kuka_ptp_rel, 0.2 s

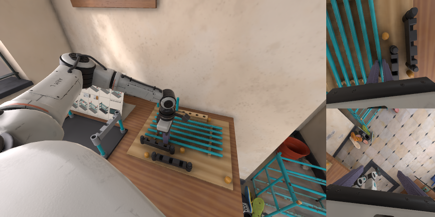R joints 29 107 -17 123 -70 93 -118, 300 -420 266, 0 0 -100, -57 -82 0, 128. L joints 92 53 -117 98 87 -65 -23, 454 301 27, 0 0 -100, -93 -36 0, 13. Torso joints 394. Base. Head 40 40. Camera 135 55 573, 59 49 -64, 64 -77 0

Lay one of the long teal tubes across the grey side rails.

R: PTP_REL {A1 0.15, A2 0.10, A3 -0.17, A4 0.06, A5 0.05, A6 -0.08, A7 -0.04}
L: PTP_REL {A1 1.69, A2 1.09, A3 0.80, A4 1.42, A5 0.77, A6 -2.06, A7 -0.10}
L: GRIP(0.0)
